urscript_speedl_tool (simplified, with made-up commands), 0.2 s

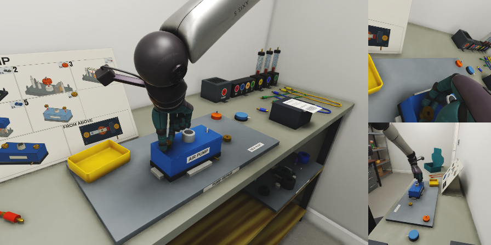R -30 272 443, 0 100 0, 14 0 99, 19, tips 15 29 125, 24 62 125, 6 64 125, -10 40 61, -22 40 56. Camera 369, 2 45 90, 100 -5 0

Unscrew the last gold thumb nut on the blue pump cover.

speedl(in_tool([-0.002, -0.002, 0.000, 0.03, 0.03, -2.08]), a=5)
rq_move(244)
set_thumb([0.000, 0.000, 0.000])
set_index([0.000, 0.000, 0.000])
set_middle([0.000, 0.000, 0.000])
set_ring([0.000, 0.000, 0.000])
set_little([0.000, 0.000, 0.000])
